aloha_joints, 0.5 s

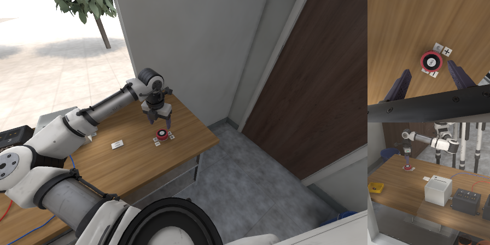R joints -60 96 73 120 -98 -99 151, 667 -5 91, 11 -1 -99, -53 -84 -5, 75. Torso joints 552. Base. Camera 249 -19 497, 69 -16 -70, -23 -97 0
[-1.040, 1.674, 1.267, 2.087, -1.719, -1.721, 2.636, 0.68, 0.552, 0.000, 0.000, 0.000]

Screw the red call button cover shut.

[-1.129, 1.708, 1.144, 2.246, -1.555, -1.626, 2.359, 0.68, 0.552, 0.000, 0.000, 0.000]
